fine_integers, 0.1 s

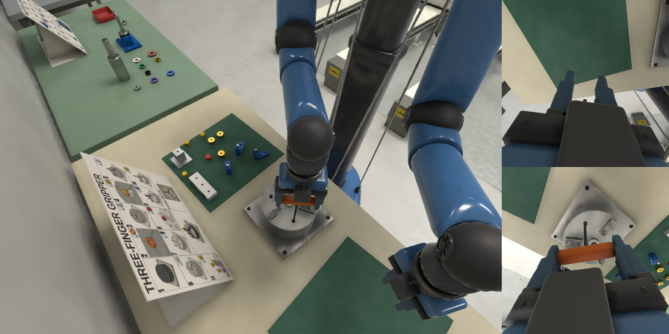R 466 169 201, 0 0 -100, 64 -77 0, 79. L 490 426 223, 0 0 -100, -48 -88 0, 35. Base. Camera 730 321 763, -37 -44 -82, -72 69 -5
46591,16859,20105,-29467,-10745,8,7872,48954,42619,22300,30412,-7821,23,3454,0,0,0

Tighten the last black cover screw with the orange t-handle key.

46216,16725,20281,-27285,-15478,16,6866,48963,42606,22296,30414,-7822,21,3454,1,-9,-2
